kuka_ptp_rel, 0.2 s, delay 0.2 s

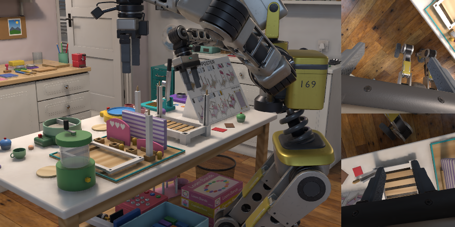R joints 95 73 -84 121 -61 101 -94, 294 -256 232, -32 21 -92, 55 83 0, 45. L joints 141 48 -117 88 -58 104 -144, 427 283 400, 0 0 -100, 0 -100 0, 110. Torso joints 339. Base. Camera 199 1369 580, 11 -96 -27, -99 -11 0

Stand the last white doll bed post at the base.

R: PTP_REL {A1 0.99, A2 -9.47, A3 -1.16, A4 -2.97, A5 -3.77, A6 -1.84, A7 5.59}
